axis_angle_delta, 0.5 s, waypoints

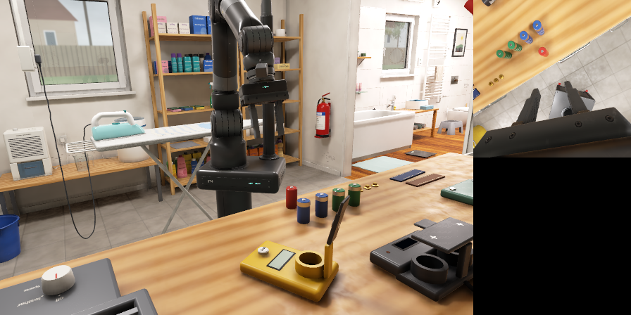R 497 251 1041, 20 16 -97, 47 -88 -5, 50. Camera 1235 380 1176, -93 -27 -25, -27 96 -4

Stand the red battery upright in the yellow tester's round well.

position: 7.2 6.2 -8.4; rotation: 0.22 -0.44 0.87 23.5
